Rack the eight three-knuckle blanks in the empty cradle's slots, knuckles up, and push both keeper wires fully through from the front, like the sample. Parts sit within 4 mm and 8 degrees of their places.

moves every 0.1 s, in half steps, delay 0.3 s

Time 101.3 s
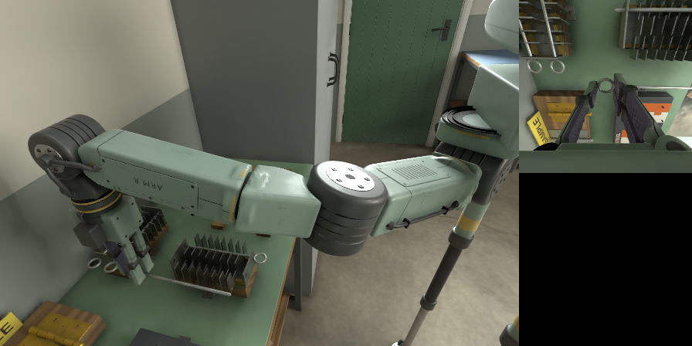C532 R432596332500600500596500471026e518557317

hold
R500498500
hold
hold
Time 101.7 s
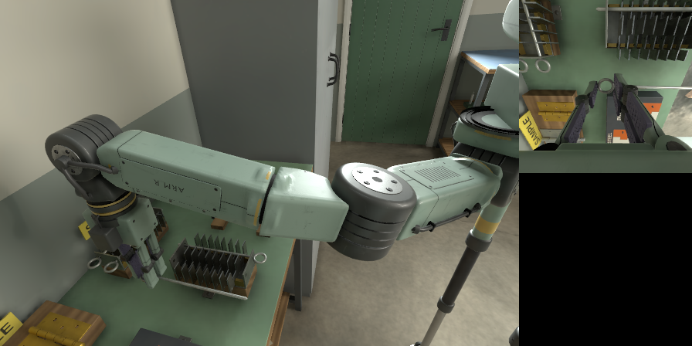C532 R436597331500600500596500471026e523557316

hold
hold
R509500500500492500500
R517500498500484500500
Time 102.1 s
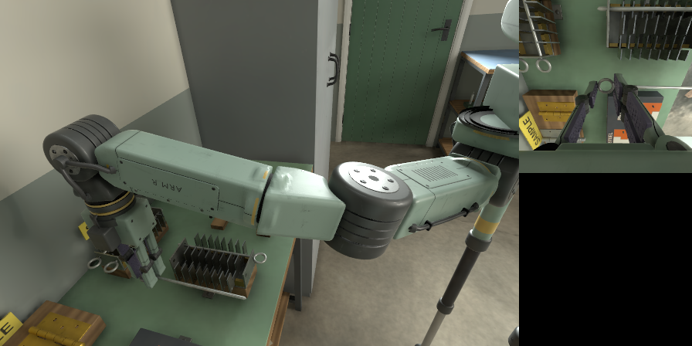C532 R436596331500600500596500471026e522557316

R534500495500468500500
R549498494502454499500
R566498491502438499500
R577498490502428499500
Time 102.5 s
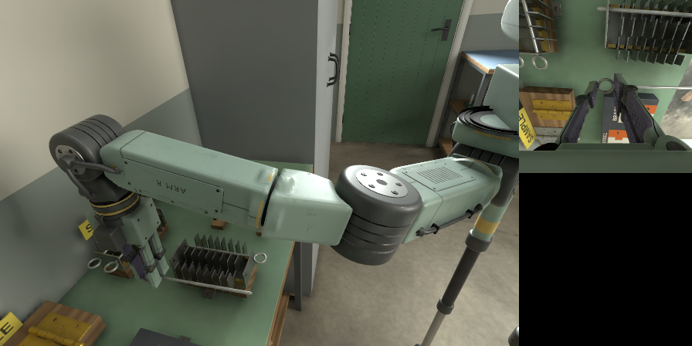C532 R438596331500600500598500478026e524557314

R584500491501422497500
R581500490501422497500
R583500489501422497500
R585500488501420497500
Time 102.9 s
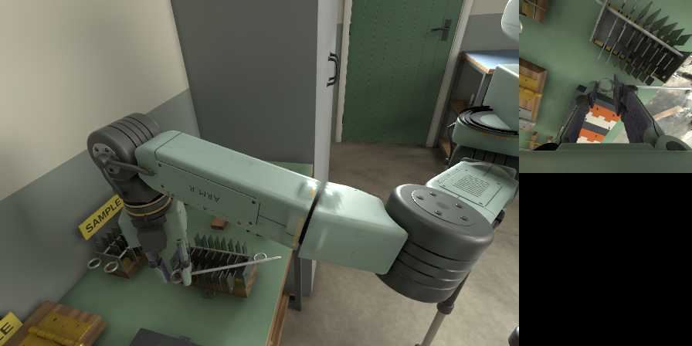C532 R452596329499600500597501523026e534556301

R583498489502422499500
R582498491502422499500
R584498491501422497500
R584500491501420497500
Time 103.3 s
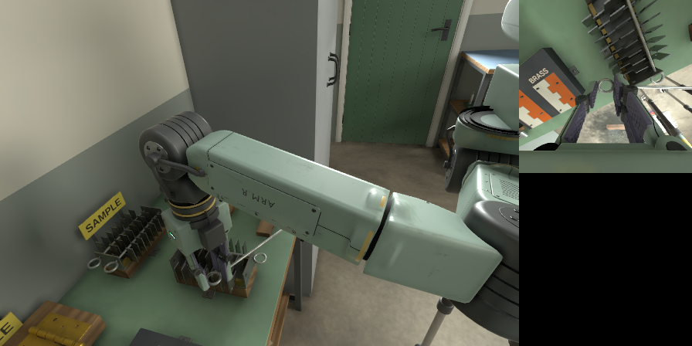C532 R469596327500600500570500571026e547554290

R585500488501420497500
R585500488502418499500
R586498490500418500500
R582498491501422497500
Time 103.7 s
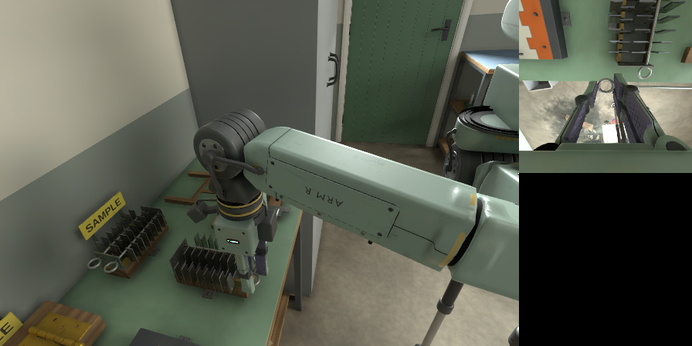C532 R486596325500600500522500598026e562551283

R583500489501422497500
R581500490502422499500e581496490
R583498489500422500500e577512487
R581500490502422499500
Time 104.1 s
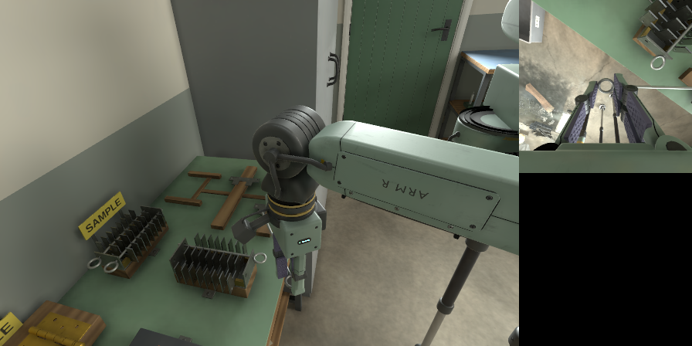C532 R503596323500600500466500594026e580545279

R577502490501426497500e576504497
R570508491501430497500e567516497
R553518493501444497500e551520497
R535528497502460499500e534524495
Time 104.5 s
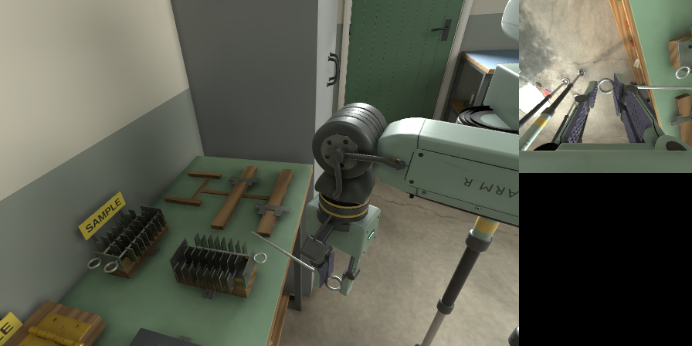C532 R520596321499600500422499562026e597545277

R516534500500478500500e514524492
R503536501500490500500e501520493
R496530500e494512497
R496518502e496508497
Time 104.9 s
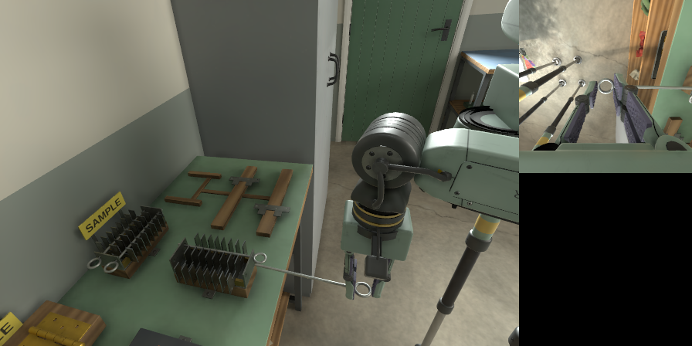C532 R530601320500600500405500530026e609548277

R498508501
hold
hold
hold
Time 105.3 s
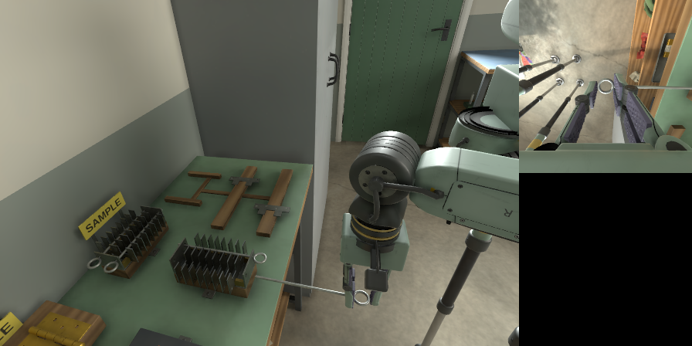C532 R530606320500600500404500528026e608551276

hold
R496500502
R492500502
R488500502
R486498503498498501500
R482498505
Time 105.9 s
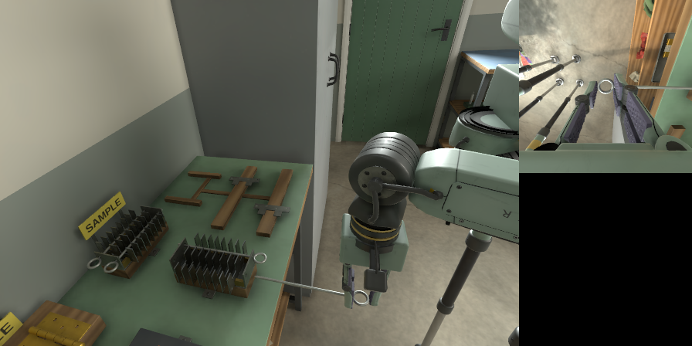C532 R529606320500600500404500528026e608552276

R482500505
R486500503
R490500503
hold
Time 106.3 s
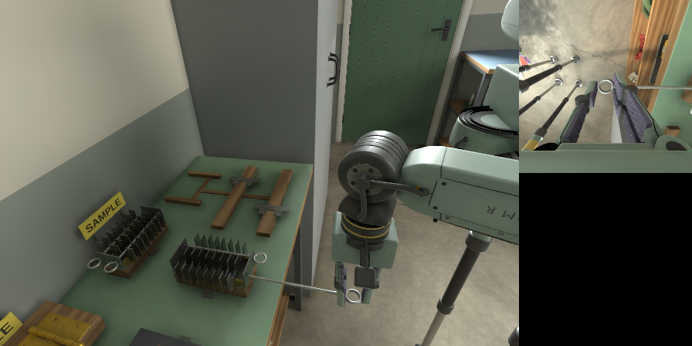C532 R526606321500600499404500527026e605550276

R498500501
hold
hold
R492500502
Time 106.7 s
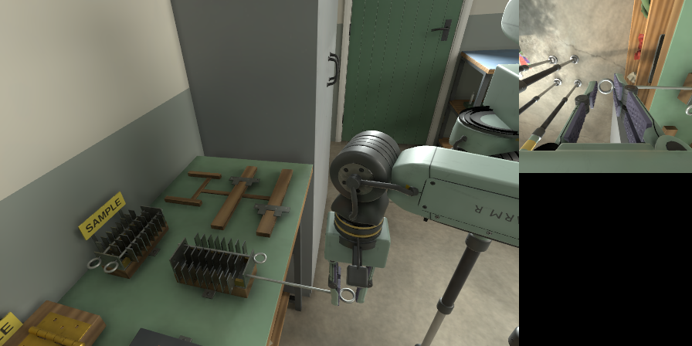C532 R524606321500600499404500527026e602550276

R481500506
R461500512
R445500516
R434500520
R428500523
R428500523501500502500
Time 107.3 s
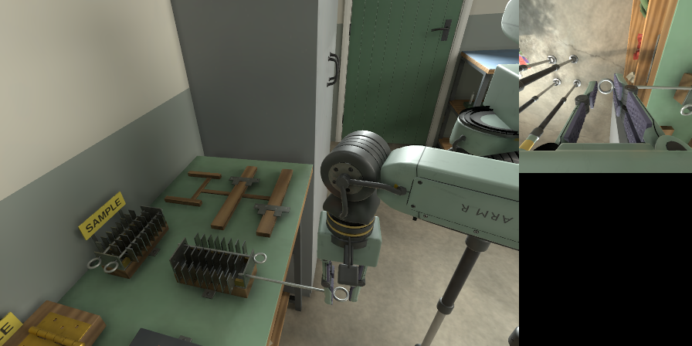C532 R520606322500600499404500527026e597549276

R432498521
R432498521
R434500520
R442500518e441508517
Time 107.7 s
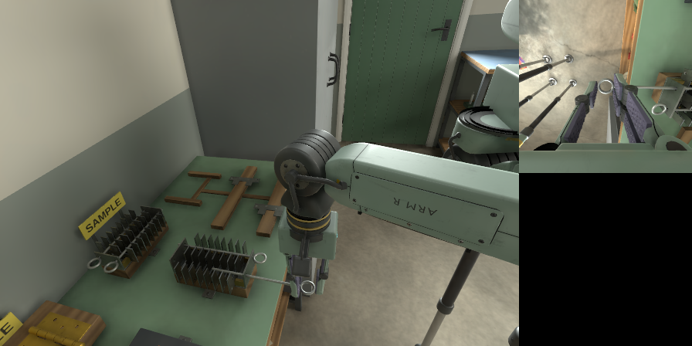C532 R506606327500600500404501527026e582547278

R451500515e451508515
R463500511
R473500508
R484500504
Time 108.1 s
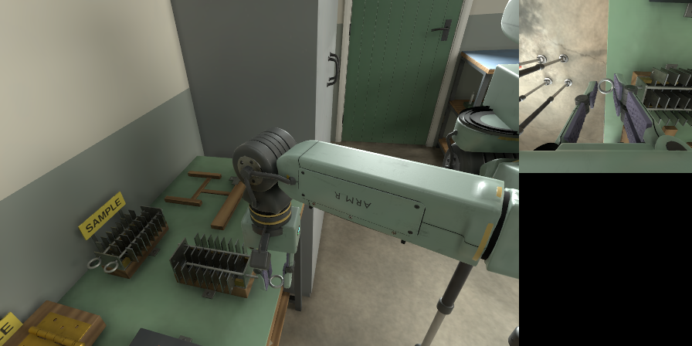C532 R493606331500600500404500527026e568547282

R492500502
R496500502
hold
hold
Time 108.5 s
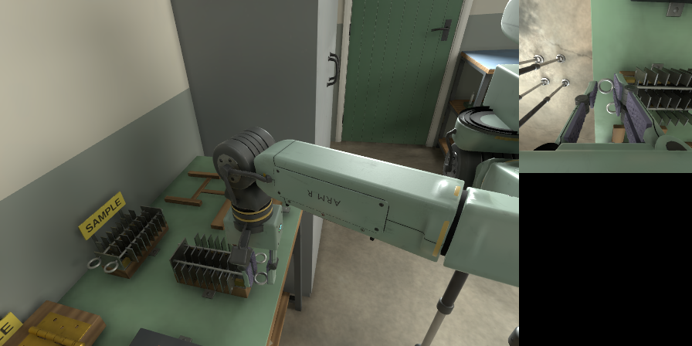C532 R487606333500600500404500527026e563548284

hold
R499500498500500500510
R500500500500500500505
R500500500
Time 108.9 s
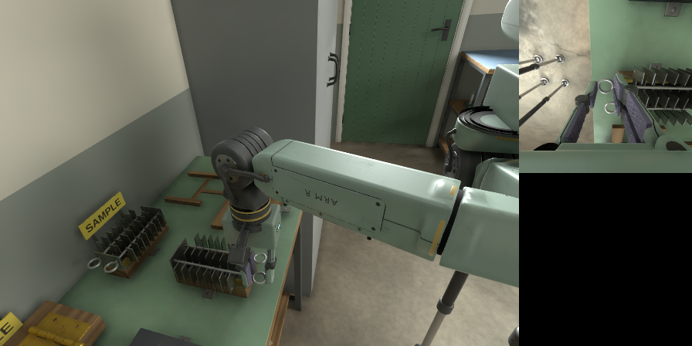C532 R486606333500600500404500527026e562548284

hold
R498492501
R498478501
R500474500502500504496
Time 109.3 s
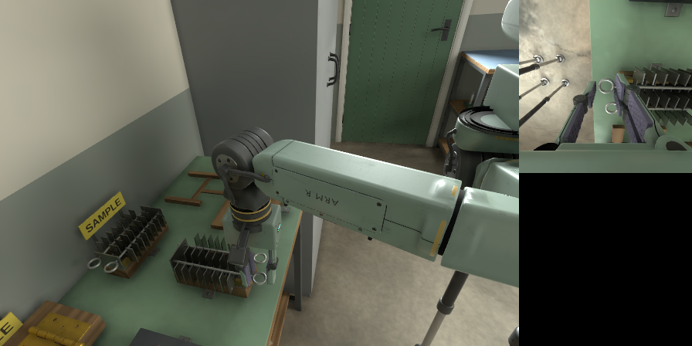C532 R487606333500600500404500527031e562548284

R504484500506500511500
R509498495510502522491
R515504494515502531500
R515506494516502533490
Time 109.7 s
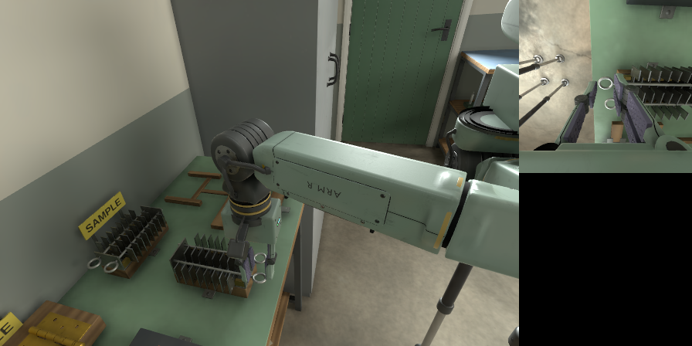C532 R487602333498600500404498528027e563546284

R513512495513502527500
R508518498510502518500
R504518498
R496514500
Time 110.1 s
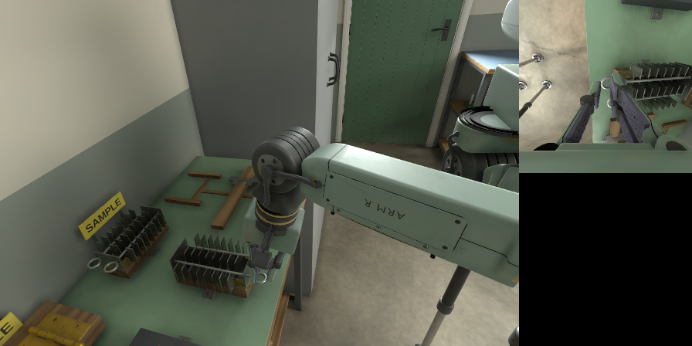C532 R489603332478597510407476528014e576552278

R489508501
R483504502
R480504502
R483502502
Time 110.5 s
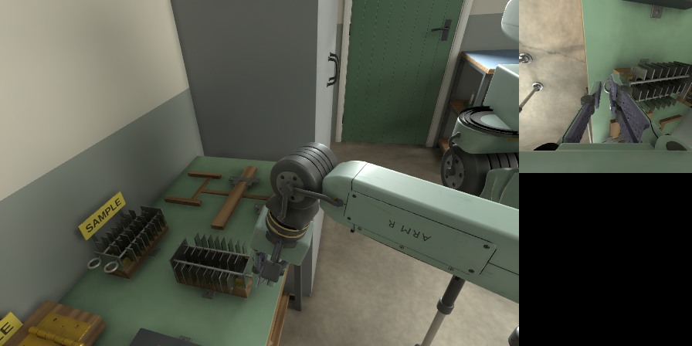C532 R489606332473595513408470527014e582557275

R491504500
R497502499
R502498499
R504486498500500500503
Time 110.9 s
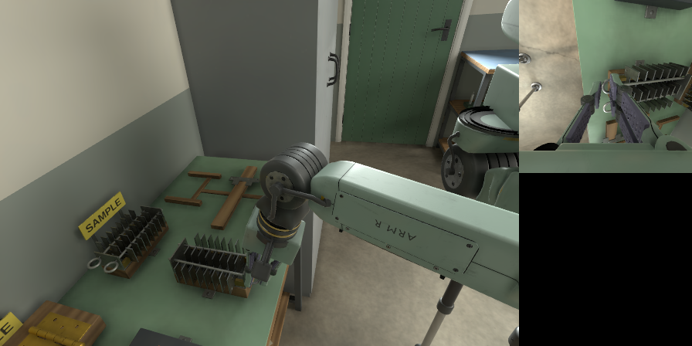C532 R486606332473595513408471527014e579557276

R506468499
R509444504500500500526
R515424510
R519414514500498500540
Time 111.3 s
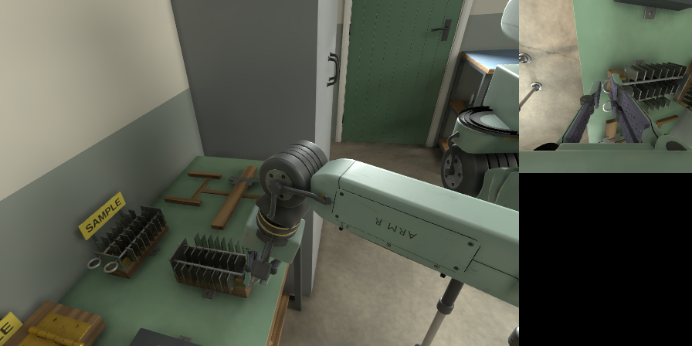C532 R487604332473595513408471527017e579556276

R522412520500500500540
R520426521499500498540e500468512
R513448516499500498540
R508472510500500500537
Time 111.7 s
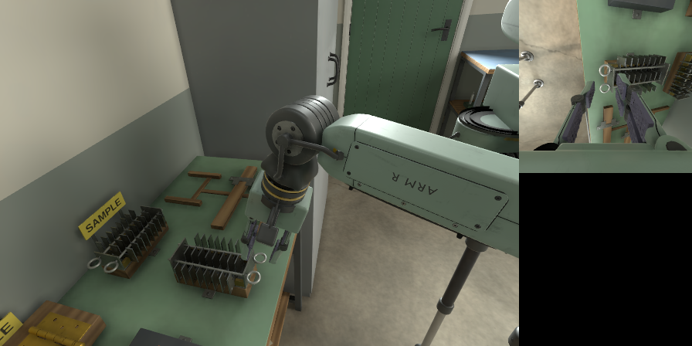C532 R490589334473595513408470527040e581549277

hold
hold
R499500498
hold
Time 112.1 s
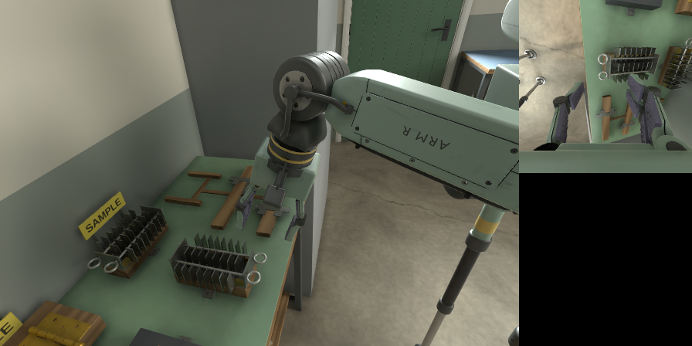C532 R493579337473595513408471527076e581544279

hold
hold
hold
hold
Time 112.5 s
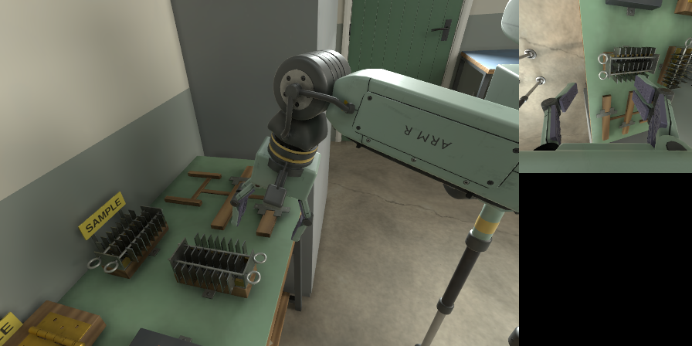C532 R493579337473595513408471527090e581544279

hold
hold
hold
hold
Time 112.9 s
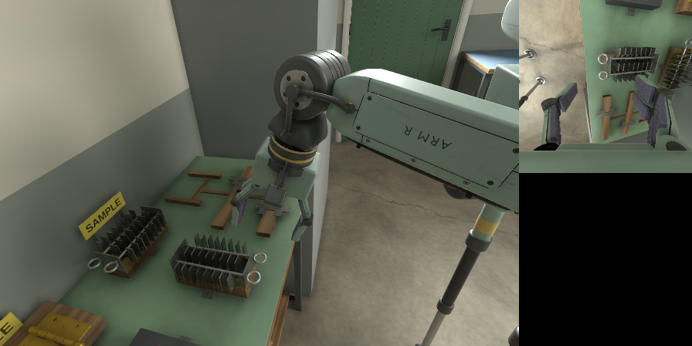C532 R493579337473595513408471527090e581544279

hold
hold
hold
hold
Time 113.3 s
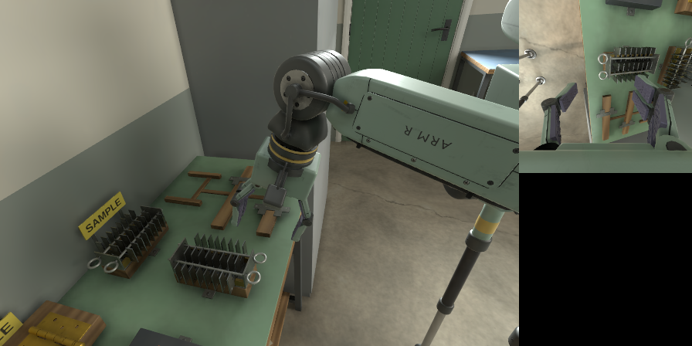C532 R493579337473595513408471527090e581544279

done
